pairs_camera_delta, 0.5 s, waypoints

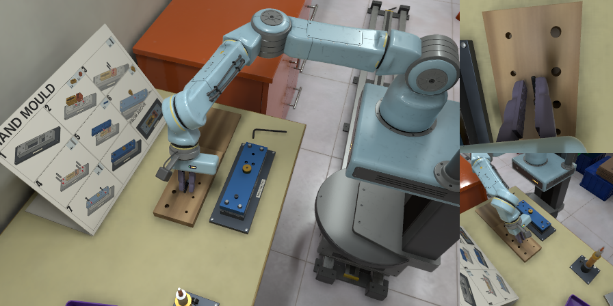R -110 78 887, -6 87 49, -98 -14 11, 12. Camera 1520, -1 -62 -79

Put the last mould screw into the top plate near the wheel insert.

position x=-3 y=-2 z=-2
